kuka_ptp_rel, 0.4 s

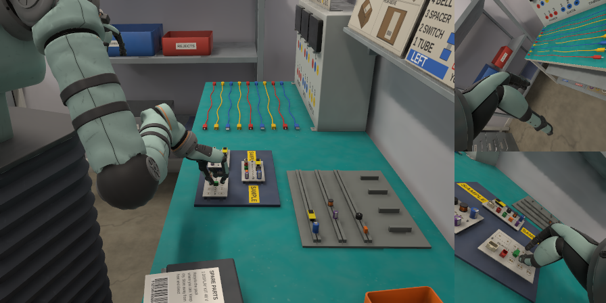R joints -18 33 -16 124 13 -107 134, 284 -384 40, 19 -6 -98, 30 -95 12, 6, tips 13 26 105, 13 52 106, 6 37 62. L joints 49 13 -22 95 53 -123 78, 554 82 255, 0 0 -100, -100 0 0, 81, tips 13 10 103, 18 -89 104, 3 -89 105. Torso joints 308. Base. Camera -493 -743 511, 84 35 -42, 38 -92 -2

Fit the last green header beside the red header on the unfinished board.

R: PTP_REL {A1 -0.40, A2 7.05, A3 -0.16, A4 4.57, A5 5.93, A6 2.06, A7 -7.46}
R: GRIP(6.1)
L: PTP_REL {A1 0.11, A2 -0.05, A3 0.04, A4 -0.04, A5 0.05, A6 -0.13, A7 0.05}
